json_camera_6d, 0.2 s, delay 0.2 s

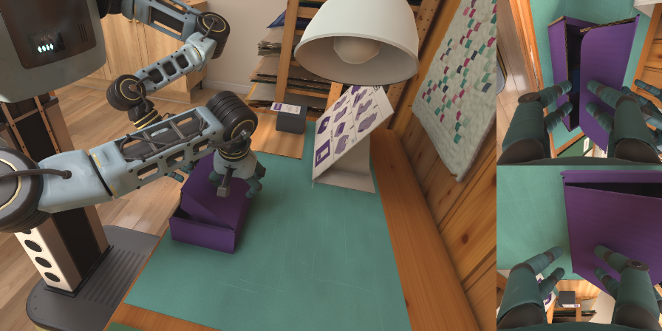R -24 42 634, 2 53 84, -97 -18 13, 44, tips 18 -31 131, 19 29 131, -19 31 131, -19 -31 131. L -148 12 685, 52 76 39, 83 -33 -46, 20, tips 19 18 131, 19 -18 130, -19 -18 131, -19 18 131. Base. Camera 1246, 7 -80 -59
{"right": {"position": [-0.024, 0.042, 0.634], "rotation": [-0.225, 0.825, -0.518, -0.974, -0.181, 0.135], "gripper": 0.044, "thumb": [0.018, -0.031, 0.131], "index": [0.019, 0.029, 0.131], "middle": [-0.019, 0.031, 0.131], "ring": [-0.019, -0.031, 0.131]}, "left": {"position": [-0.148, 0.012, 0.685], "rotation": [0.220, -0.562, 0.797, 0.826, -0.327, -0.459], "gripper": 0.020, "thumb": [0.019, 0.018, 0.131], "index": [0.019, -0.018, 0.130], "middle": [-0.019, -0.018, 0.131], "ring": [-0.019, 0.018, 0.131]}, "base": [0.000, 0.000, 0.000]}

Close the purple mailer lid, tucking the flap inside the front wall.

{"right": {"position": [-0.025, 0.042, 0.636], "rotation": [-0.225, 0.826, -0.517, -0.974, -0.182, 0.134], "gripper": 0.049, "thumb": [0.018, -0.031, 0.131], "index": [0.019, 0.034, 0.132], "middle": [-0.019, 0.031, 0.131], "ring": [-0.019, -0.031, 0.131]}, "left": {"position": [-0.147, 0.016, 0.688], "rotation": [0.221, -0.563, 0.797, 0.836, -0.311, -0.452], "gripper": 0.029, "thumb": [0.019, 0.025, 0.133], "index": [0.019, -0.019, 0.131], "middle": [-0.019, -0.019, 0.131], "ring": [-0.019, 0.019, 0.131]}, "base": [0.000, 0.000, 0.000]}
